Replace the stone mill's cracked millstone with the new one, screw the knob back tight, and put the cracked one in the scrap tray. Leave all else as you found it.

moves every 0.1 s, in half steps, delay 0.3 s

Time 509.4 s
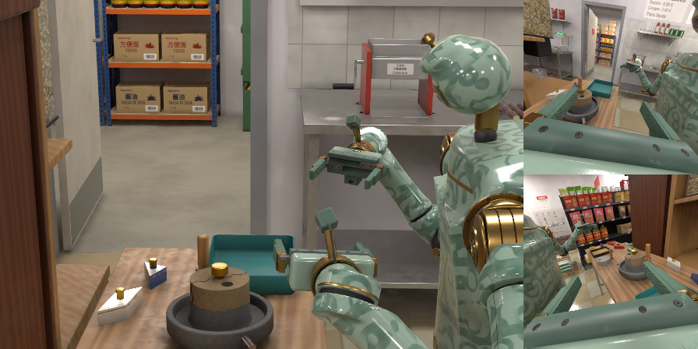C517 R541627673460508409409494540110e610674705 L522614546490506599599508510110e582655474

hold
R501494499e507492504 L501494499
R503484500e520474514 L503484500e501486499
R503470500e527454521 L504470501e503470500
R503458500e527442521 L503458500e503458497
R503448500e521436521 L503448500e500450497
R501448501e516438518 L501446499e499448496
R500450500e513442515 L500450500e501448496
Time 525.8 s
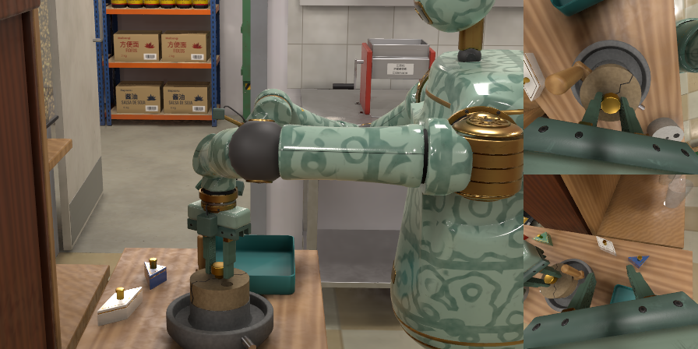C517 R472630657437572471458500591055e561618712 L481653611500600500593500463030e500578544

L500498500500380503500
L500498500499378501500
L500498500499378501500
L500498500497380503500
L500498500497378503500
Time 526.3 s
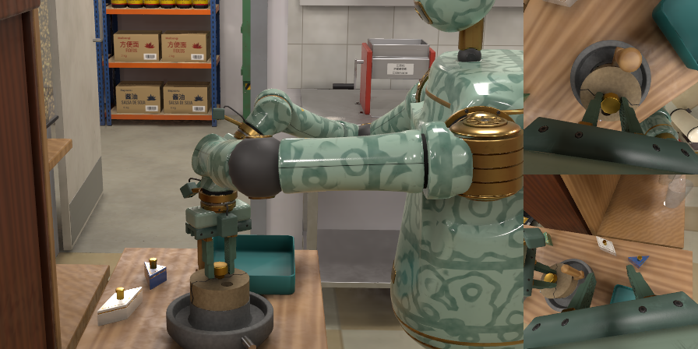C517 R472630657437572471458500591055e561618712 L481653611501600500580499560030e500583543

L500498500499378501500
L500498500499378501500
L500498500499380501500
L501498501499378501500e506528503
L501498501499378501500
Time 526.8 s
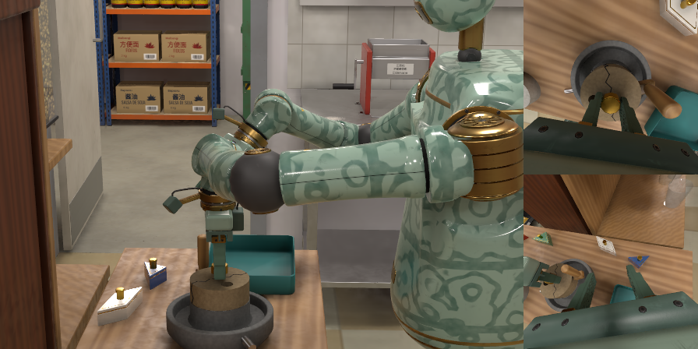C517 R472630657437572471458500591055e561618712 L481653611501600501470500596030e501589541

L501498501499378501500
L501498501500378500500
L501498501500380500500
L501498501500382500500
L501498501501392501500
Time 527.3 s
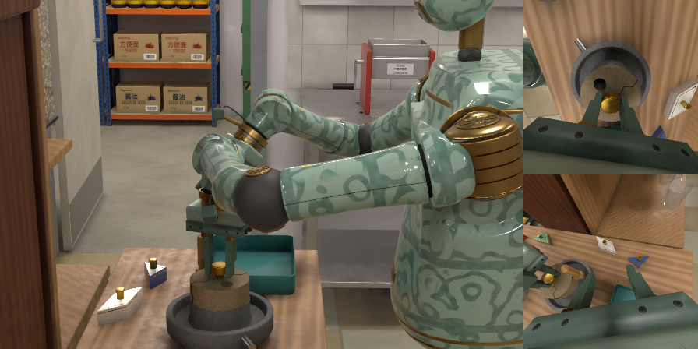C517 R472630657437572471458500591055e561618712 L481653611500600500403500525030e502595542

L501498501500404503500
L501498501499424501500e514538508
L501498501499458501500
L501498501500486500500
hold
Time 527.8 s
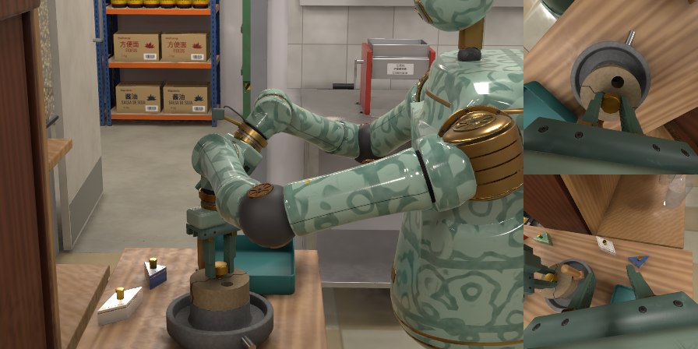C517 R471630657437572471458500591055e561618712 L481653611500600500426500433030e504601542

hold
L501498501500552500516
L501498501500602500500
L501498501501620499500
L500500500501620499500e487462493
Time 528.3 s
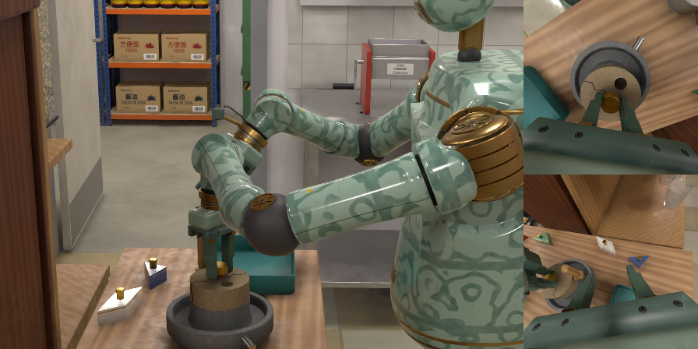C517 R471630657437572471458500591055e561618712 L481653611500600500432500427030e506605543

L499500499501622499500
L501498499500622500500
L501498499500620500500
L501498499501620499500
L500500500500620497500
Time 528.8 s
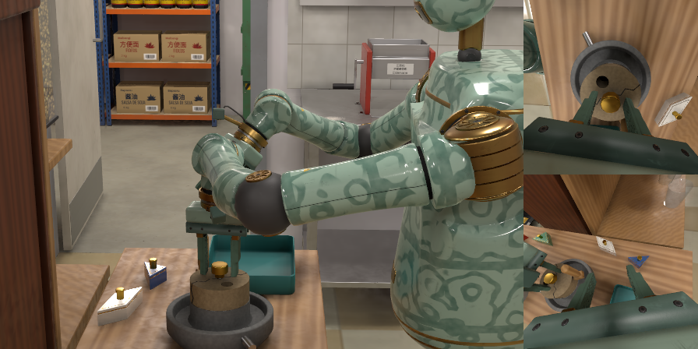C517 R472630657437572471458500591055e561618712 L481653611500600500404500529046e503596542

L500500500500622500500
L500498500500620500500
L501498499500622500500
L501498499501620499500e497484503
L501498499500620497500
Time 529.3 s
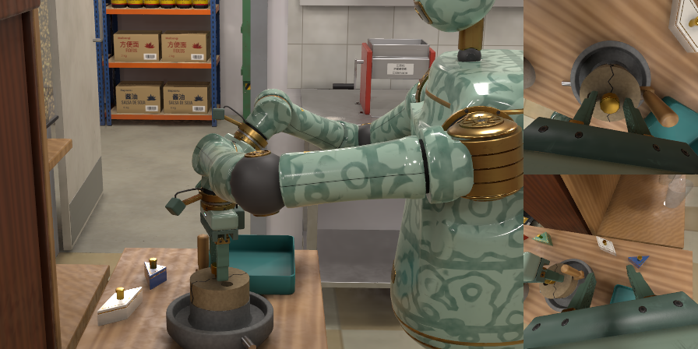C517 R472630657437572471458500591055e561618712 L481653611500600500496500600046e501587542

L500500500500620500500
L501498501500622500500
L501498499501622499500
L501498499501620499500
L500500500500622500500
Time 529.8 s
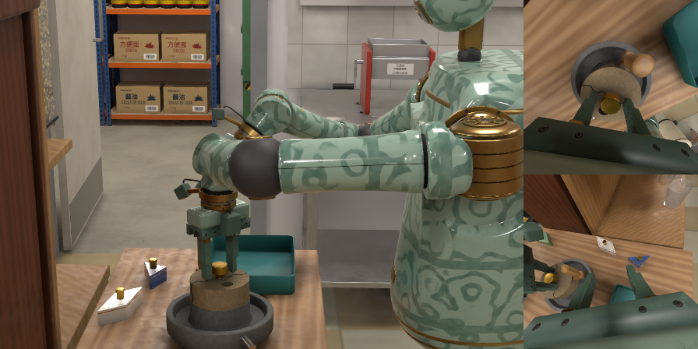C517 R472630657437572471458500591055e561618712 L481653611500600500582500557046e501583543

L500500500500622500500e500490506
L501498499499620499500
L501498499500620497500
L500498500500622497500
L500500500500606500475
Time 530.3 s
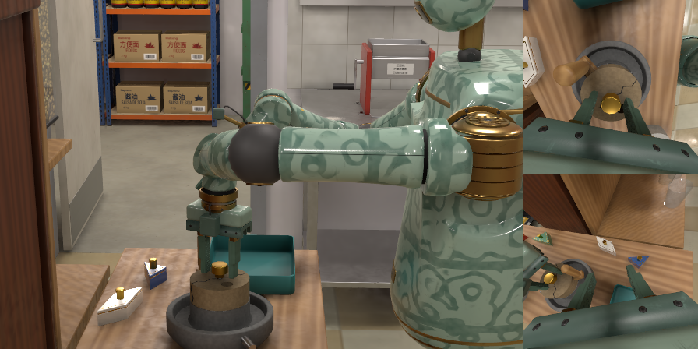C517 R472630658437572471458500591055e561618712 L481653611500600500586500450046e500578544

L500500500500520500500
L501498499500430500500
L501498499500388500500
L501500501500380503500e500518492
L501500501500378503500
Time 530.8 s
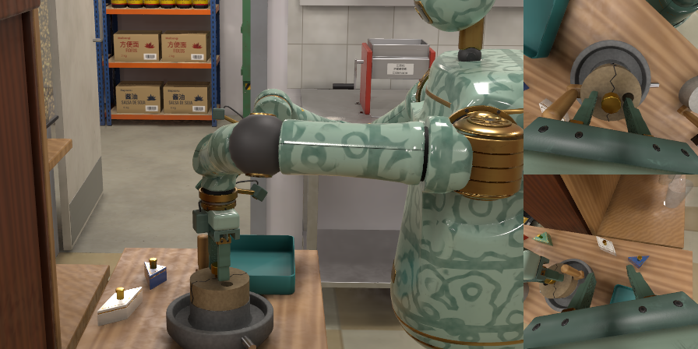C517 R472630657437572471458500591055e561618712 L481653611500600500541500409046e501576545

L501500501501378501500
L501500501501380501500
L501500501500378503500
L500500503500378503500
L499500501500380503500
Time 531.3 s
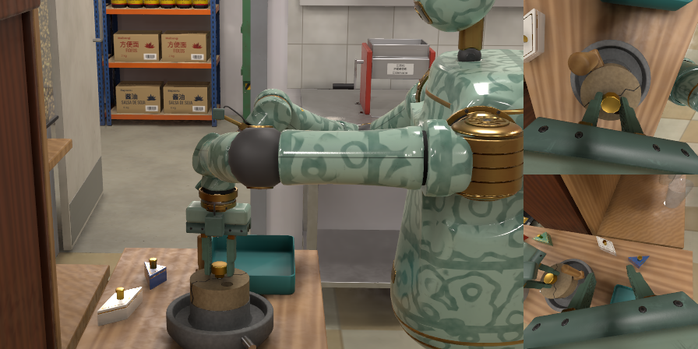C517 R472630657437572471458500591055e561618712 L481653611501600500600499496030e500580544

L499500501500380503500
L499500501500378503500
L499500501497380503500e504526496
L499500501497378503500
L499500501499378501500
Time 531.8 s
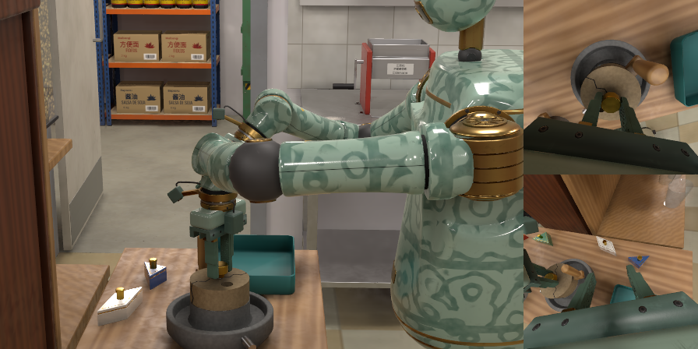C517 R472630657437572471458500591055e561618712 L481652611501600501537499593030e501585542

L499500501499378501500
L500500500499378501500
L500500500499378501500
L500500500499378501500
L500500500499378501500
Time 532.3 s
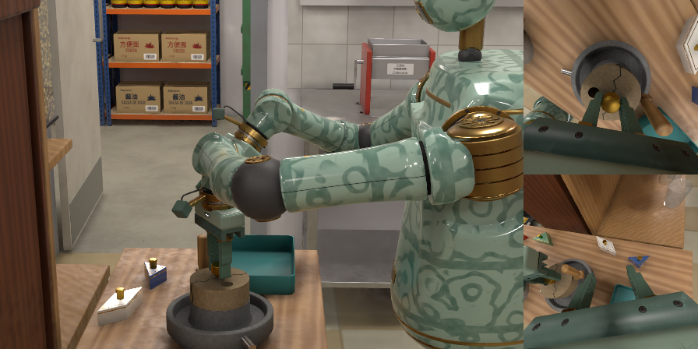C517 R472630657437572471458500591055e561618712 L481652611500600500432500573030e502592541

L500500500500378500500
L500500500501382501500
L500500500501392501500
L501500501499400501500e511532506
L501500501499422501500e516542510
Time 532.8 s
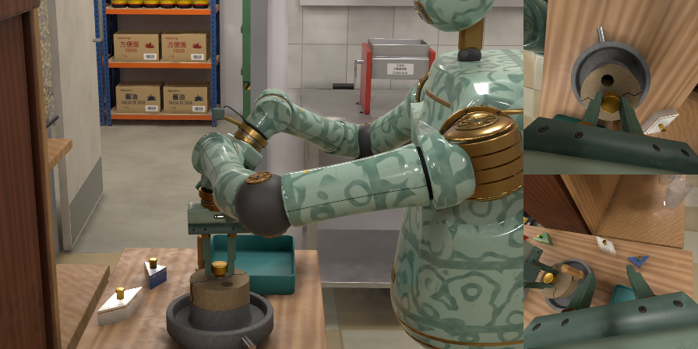C517 R472630658437572471458500591055e561618712 L481652611500600500402500481030e503597542

L501500501501460501500
hold
hold
L501500501500500500500
hold
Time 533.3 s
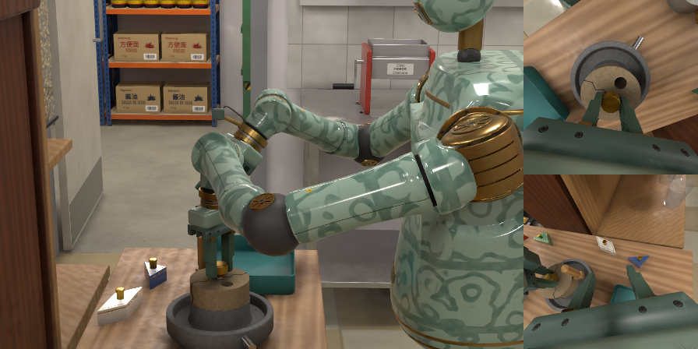C517 R472630657437572471458500591055e561618712 L481652611500600500434500425030e506605543

hold
L501500501500550500516
L501500501500602500500
L501500501500622500500e487460493
L500500500499622499500
L500500500499620499500
L500498500501622499500
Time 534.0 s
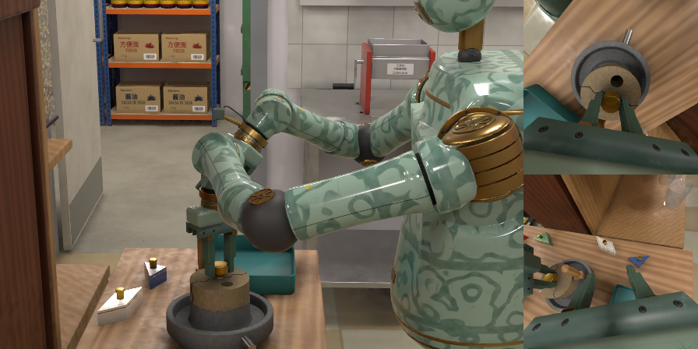C517 R472630657437572471458500591055e561618712 L481652611500600500407500463030e504600542

L501498499501620499500
L501498499500622500500
L500498500500620500500
L500498500501620499500
L501498499500620497500
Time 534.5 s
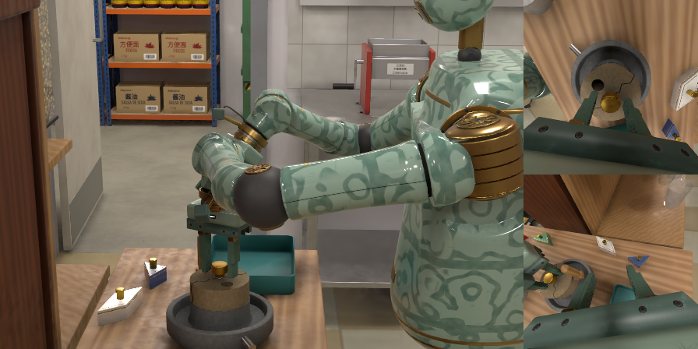C517 R472630657437572471458500591055e561618712 L481653611500600500419500559046e502593542

L501498499500622500500
L500498500500622500500
L500500500500620500500e499486501
L501500499501620499500
L501498499500620497500
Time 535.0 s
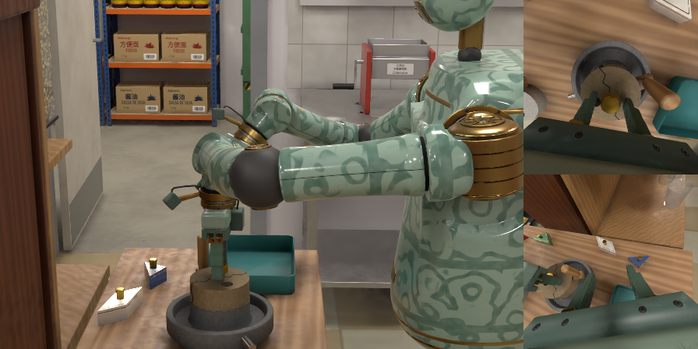C517 R472630657437572471458500591055e561618712 L481652611500600500529500596046e501585542

L500498500499622499500
L500498500500622500500
L500498500501622499500
L501500499501622499500
L501500499501620499500
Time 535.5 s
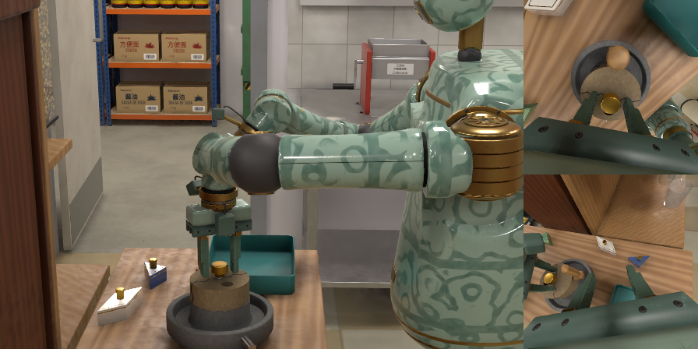C517 R472630657437572471458500591055e561618712 L481652611500600499599500515046e500580544

L500498500499620499500
L500498500499620499500e501490504
L501500501501606499475
L501500499500522500500
L500498500500432500500
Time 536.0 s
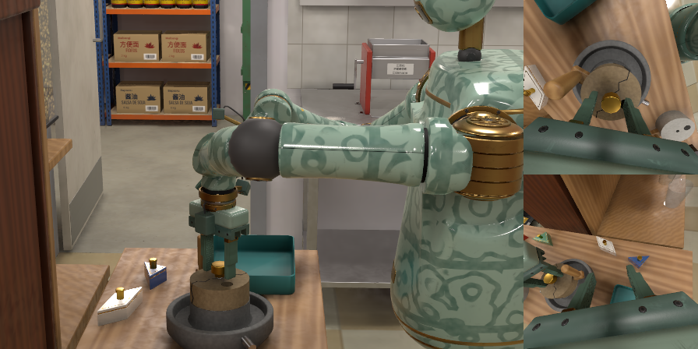C517 R472630657437572471458500591055e561618712 L481652611500600500565500424046e500576545

L500498500500386500500
L500498500500378503500
L500498500499378501500
L500498500499378501500
L500498500500378503500e500522494
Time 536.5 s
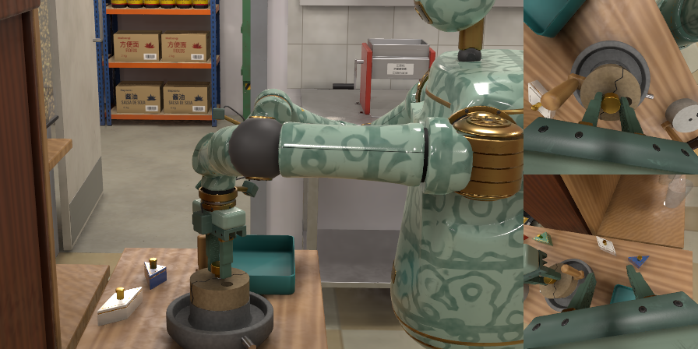C517 R472630657437572471458500591055e561618712 L481652611501600500567500426030e500577544

L500498500500378503500
L500498500500378503500
L500498500500378503500
L500498500499378504500
L500498500497378503500
